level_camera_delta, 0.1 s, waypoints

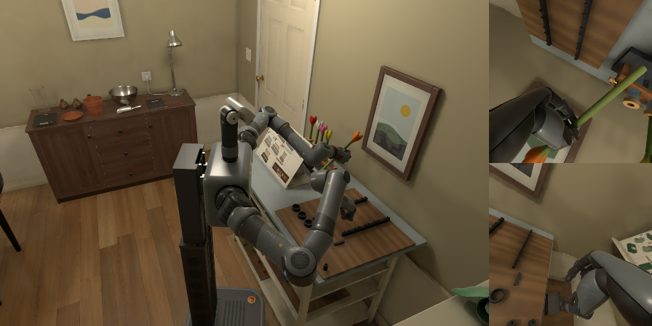R 383 892 930, -1 100 1, 100 1 -5, 15, tips 17 25 123, 25 68 125, 6 44 75, -13 40 67. L 515 892 1428, 41 8 91, -74 -55 38, 8, tips 17 -34 123, 25 -59 125, 6 -57 124, -13 -42 57. Base. Camera 1186, 0 56 83, 100 0 0

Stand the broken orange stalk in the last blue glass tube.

R500500499500500500499t500500500i500499500m500500499r500500499 L497477535500481480492t501487496i499506498m500508497r500501500 B500500500
